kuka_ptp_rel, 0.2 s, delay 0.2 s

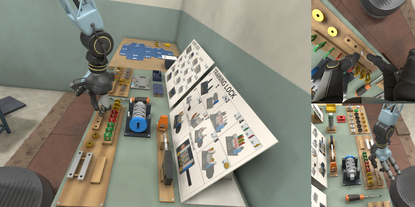R joints 15 37 23 123 -25 26 -94, 582 59 53, -3 5 -100, -52 85 6, 19, tips 0 -22 176, 30 124 157, 0 20 178, -30 123 158. Torso joints 518. Camera 637 -550 487, 24 80 -54, 97 -21 12

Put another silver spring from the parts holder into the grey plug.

PTP_REL {A1 -0.35, A2 0.52, A3 -0.41, A4 -0.10, A5 -0.29, A6 -0.46, A7 0.24}
GRIP(10.9)
SET_thumb({thumb_x 0.0, thumb_y 5.7, thumb_z 0.0})
SET_middle({middle_x 0.0, middle_y -5.1, middle_z 0.0})
